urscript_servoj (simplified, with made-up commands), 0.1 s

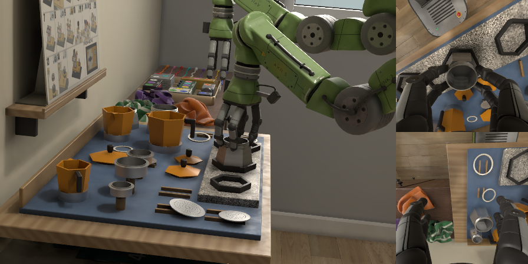R joints 25 -16 87 48 106 164 -9, 452 -372 1017, 0 0 -100, 0 100 0, 126, tips 18 -74 147, 18 74 147, -18 74 147, -18 -74 147. L joints -35 -23 54 87 112 154 28, 376 6 922, 7 1 -100, 50 87 4, 49, tips 19 32 147, 18 -33 147, -18 -32 147, -18 31 147. Torso joints 755. Base. Camera 343 1445 1329, 8 -96 -26, -99 -10 8
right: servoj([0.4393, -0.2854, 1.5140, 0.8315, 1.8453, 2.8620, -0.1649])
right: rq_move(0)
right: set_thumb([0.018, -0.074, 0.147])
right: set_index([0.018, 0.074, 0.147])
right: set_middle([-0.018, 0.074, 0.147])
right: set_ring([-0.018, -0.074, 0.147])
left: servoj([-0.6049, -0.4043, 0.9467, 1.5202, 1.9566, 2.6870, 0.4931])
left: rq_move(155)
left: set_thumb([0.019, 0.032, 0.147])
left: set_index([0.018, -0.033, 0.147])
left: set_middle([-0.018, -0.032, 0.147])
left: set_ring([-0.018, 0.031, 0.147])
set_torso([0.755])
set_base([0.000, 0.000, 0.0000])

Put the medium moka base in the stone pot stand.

right: servoj([0.4391, -0.2833, 1.4915, 0.8498, 1.8530, 2.8536, -0.1568])
left: servoj([-0.6048, -0.4117, 0.9491, 1.5091, 1.9897, 2.6480, 0.5272])
left: rq_move(151)
left: set_thumb([0.019, 0.034, 0.147])
left: set_index([0.018, -0.035, 0.147])
left: set_middle([-0.018, -0.033, 0.147])
left: set_ring([-0.018, 0.032, 0.147])
set_torso([0.759])
set_base([0.000, 0.000, 0.0001])
